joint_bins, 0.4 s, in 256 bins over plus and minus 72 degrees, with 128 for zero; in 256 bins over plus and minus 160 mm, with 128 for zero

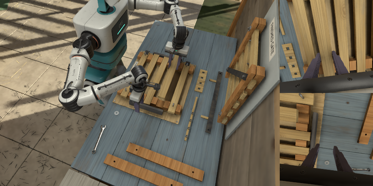R joints 90 71 -82 117 94 -97 46, 389 -330 129, 0 0 -100, 0 -100 0, 48. L joints 89 15 -84 84 89 -96 -21, 480 32 116, 0 0 -100, -100 0 0, 39. Torso joints 360. Base. Camera 594 -849 1023, -21 55 -81, 93 36 0

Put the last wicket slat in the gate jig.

128 128 128 128 128 128 128 95 122 120 125 121 122 133 129 56 128 128 128 128
